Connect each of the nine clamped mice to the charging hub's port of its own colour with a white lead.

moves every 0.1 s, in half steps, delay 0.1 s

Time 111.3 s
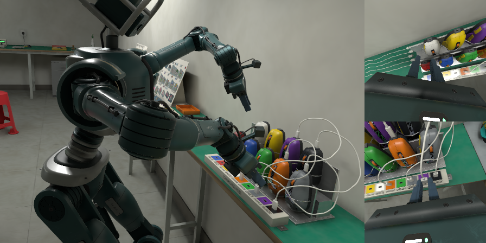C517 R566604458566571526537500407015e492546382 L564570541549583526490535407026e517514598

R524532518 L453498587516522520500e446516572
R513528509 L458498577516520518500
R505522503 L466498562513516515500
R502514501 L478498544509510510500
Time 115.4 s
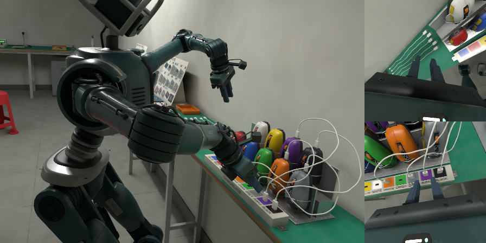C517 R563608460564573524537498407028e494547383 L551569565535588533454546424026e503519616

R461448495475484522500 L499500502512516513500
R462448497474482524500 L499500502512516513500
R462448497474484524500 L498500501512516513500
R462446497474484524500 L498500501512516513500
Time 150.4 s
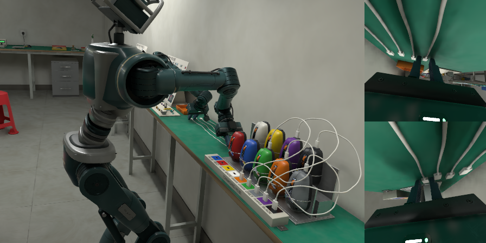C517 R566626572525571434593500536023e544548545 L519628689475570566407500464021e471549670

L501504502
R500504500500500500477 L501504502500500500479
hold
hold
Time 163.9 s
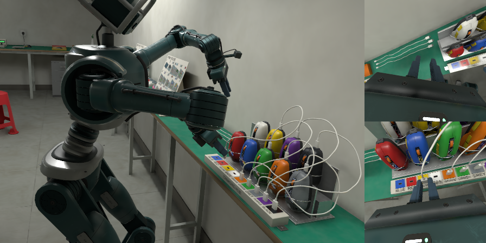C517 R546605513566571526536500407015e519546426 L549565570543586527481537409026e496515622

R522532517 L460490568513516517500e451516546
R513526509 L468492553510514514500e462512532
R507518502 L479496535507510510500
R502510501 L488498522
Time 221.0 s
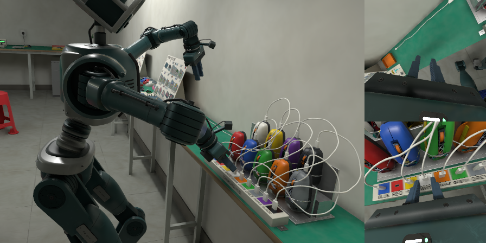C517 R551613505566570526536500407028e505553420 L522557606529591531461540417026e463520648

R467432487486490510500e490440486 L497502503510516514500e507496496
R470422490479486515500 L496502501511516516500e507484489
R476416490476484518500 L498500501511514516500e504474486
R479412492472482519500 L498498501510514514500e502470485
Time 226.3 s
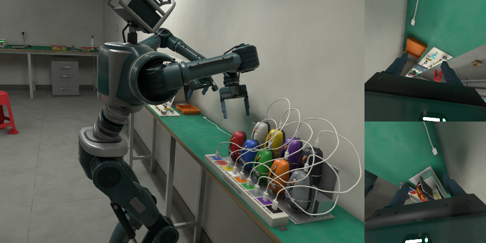C517 R566593585521589460598482510086e556526532 L524595685479578558416515449085e473520686

R517564509469480507500 L529570514506516519500
R519564509471480507500 L525566515505514515500
R522564504471482507500 L522562517504512513500e530554489
R523562499475484507500 L518556518503510512500e518556497
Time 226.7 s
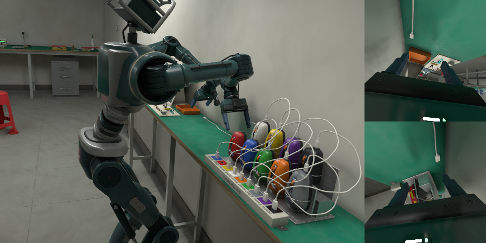C517 R570606587523579443596492527086e555535546 L529610688475573563409505458085e484529681

R522556496481488506500 L513546517502508508500e513542496
R519548492486492502500 L509536516501506504500e509524495
R514534492492494500500 L504524513501504502500
R509522495496496501500 L502516508501502502500
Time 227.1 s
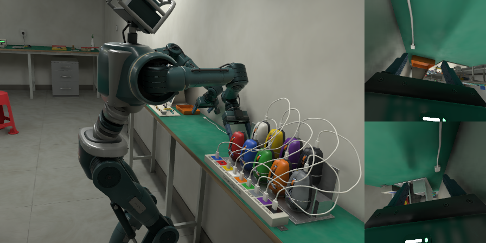C517 R574617585525571435594499535086e553544554 L532619691474571566407501463085e487538680

L501508504
R502504499
hold
hold
hold
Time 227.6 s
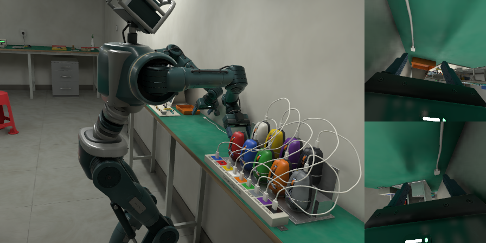C517 R575619585526571434593500536086e553546555 L532620692474571566407500464085e488540680

hold
hold
R499498498
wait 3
R503504497 L501504504
R506508492 L500508508500502500500e496516507
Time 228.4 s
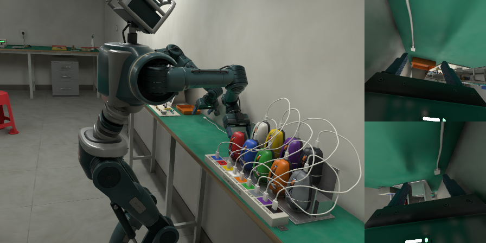C517 R575619585526571434593500536086e553546555 L532620692474571566407500463085e488540680

R508514485 L500516513e491520511
R509516483 L499520517e491524511
R510520485 L499522517
R509520489 L498520513
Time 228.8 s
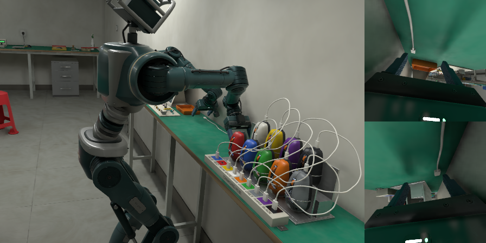C517 R576621582526571434593500536086e553547553 L532623694475571566407500464085e486543682

R504518493500502500500 L498518509500502500500
R503516495 L499516504
R501512498 L499514502
R499508498 L501508502
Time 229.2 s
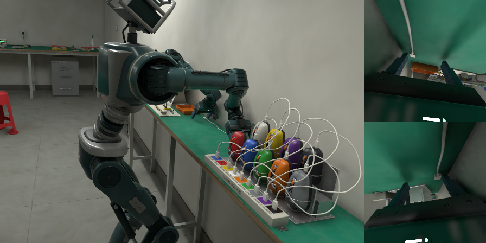C517 R578625580525571434594500535086e554550553 L531627696475571566406500465085e486546682

hold
R500504500
hold
R500504500499500502460 L500504500499500498460
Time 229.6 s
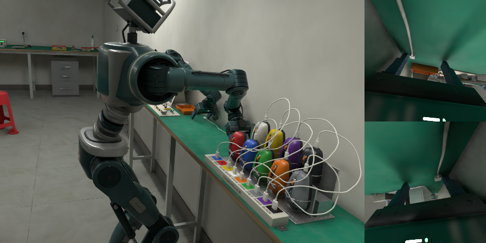C517 R578626580526571434594499535086e554550553 L531628697475571566406499465085e486546682

R500504500499500502460 L500504500499500498460
R498504499499500502460 L501504502499500498460
R498504499501500502460 L503504503499500498460
R498504499501500502460 L503504503502500499460
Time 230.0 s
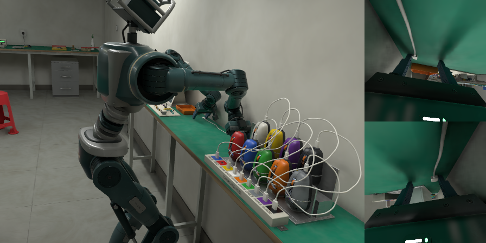C517 R578626580526570434593499536059e554550553 L531628696474571566407499464062e486546682

R498504499499500502460 L502504501502502499460
R498504499499500502460 L502504501499502498460
R498504499501500502463 L501504502499500498461
hold
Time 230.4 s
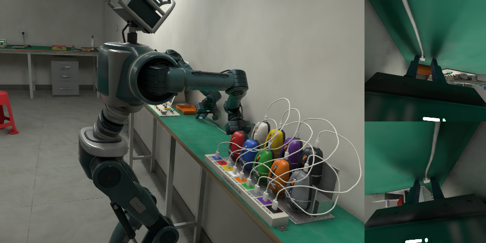C517 R578626580526570434593499536028e554550553 L531628696475570566406499465031e486546682

hold
hold
hold
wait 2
R498496501 L501498502
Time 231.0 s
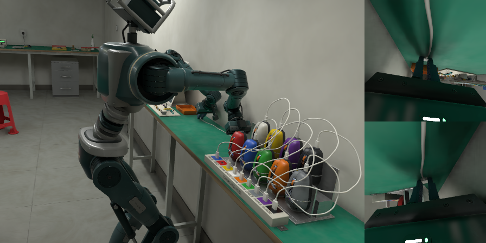C517 R578626580526571434593499536015e554550552 L531628696474570566407500464011e486547682

R496488501501502502500 L502488499499500498500
R497470503502502499500e503476497 L500472494499498496500
R495456504506504498500 L498456488498496494500
R492446502510506497500 L498446480497492490500
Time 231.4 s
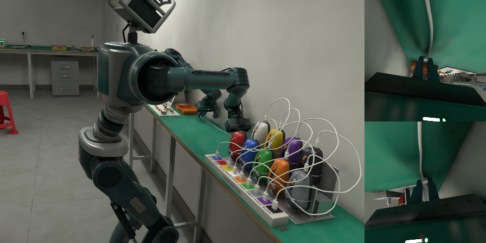C517 R577622581525572435594499535015e554548552 L531624696475571566407501464011e486545682

R487444498515510495500 L500440471496488487500
R485442492521514494500 L501438460495484483500
R481440487527516492500e511448438 L500436452493478477500e487460504
R480442483529518493500e507446431 L501436448492476473500
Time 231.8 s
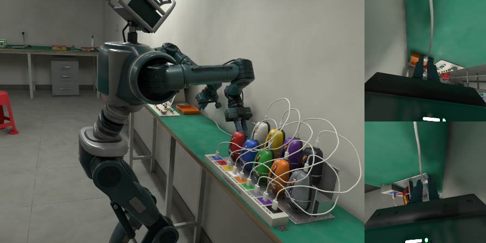C517 R574610580523579443596492527015e556539544 L531612689478576561411511455011e483538685

R480442483531520493500e504454424 L502436445492476473500
R482442482531520493500 L502436445492476473500
R482442482531520491500 L504436444491474471500
R482442480531520491500 L504438444491474471500
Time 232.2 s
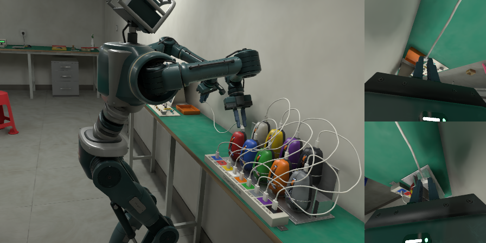C517 R570598576521589459598482511015e557529529 L532598678484583554424525440011e480530685

R482442480533520492500 L504438444491476471500
R484448482533520492500 L507440446492476473500
R487450483531520493500 L511444445492476473500
R490456486531520493500 L513452446491476471500
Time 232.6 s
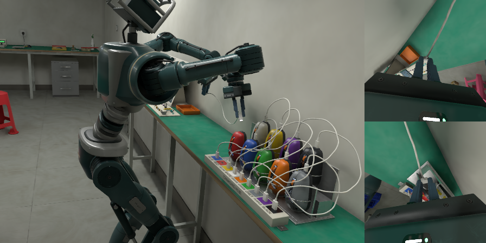C517 R566586572522595478597475492015e556524512 L534585666493588547443535426011e478525685

R494462487531520491500e479490435 L516458449491476471500
R498468488533520490500 L521462450491476471500e508478483
R501470489533520492500 L523464449491476471500e511478480
R501470489533520492500 L525464451491476471500e509480483
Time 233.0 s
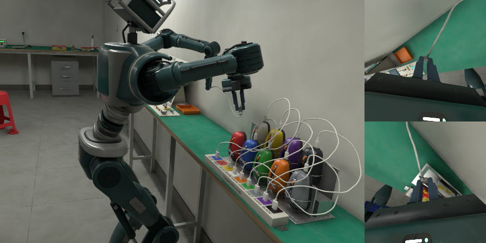C517 R565578570527596497592474472015e552523498 L537576656504591542465540416011e478521682

R500470487531520493500 L523466451491476471500e511484482
R500468487531520491500 L523466451491476471500e511482480
R501470489531518491500 L521466452491476471500
R501472489529516491500 L521468458492478473500
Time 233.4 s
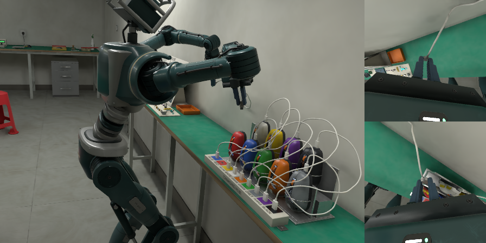C517 R565572567533593515586477454015e547525486 L543569645516591538489540409011e481517679

R502476491525514493500 L519474465494482479500
R500482494517512495500 L513480475495486485500
R501488496512508497500 L509488483497492490500
L504494493498496494500
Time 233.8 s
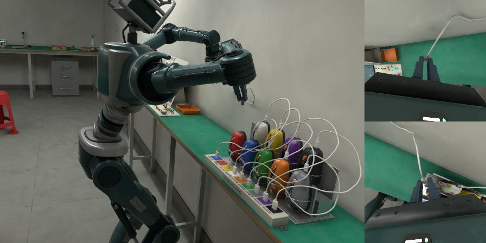C517 R565567565539588526580482443015e542528477 L546564639525590537506537407011e483514675

hold
hold
hold
B498498497
B492493489
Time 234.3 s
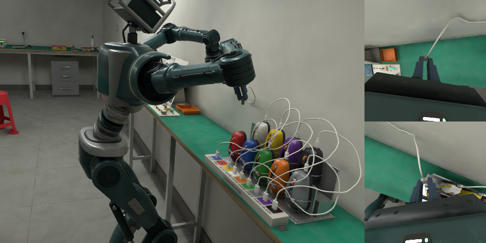C517 R566567565539588527579482442015e541528476 L546563638526589537507536407011e483514674

L499500498 B484486477
L498498494502500499500 B476479465
R499500496502500499500 B470473455
B466469449
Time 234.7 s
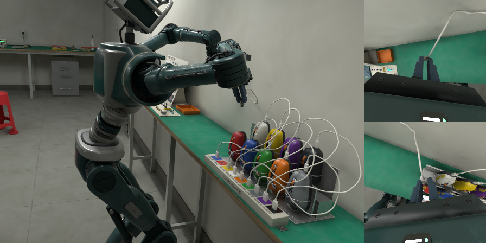C517 R562567552541588524576482437015e533528464 L547564625528589535502536407011e486514665

L500500500 B462467445
B462468445
B464470448
B469473454
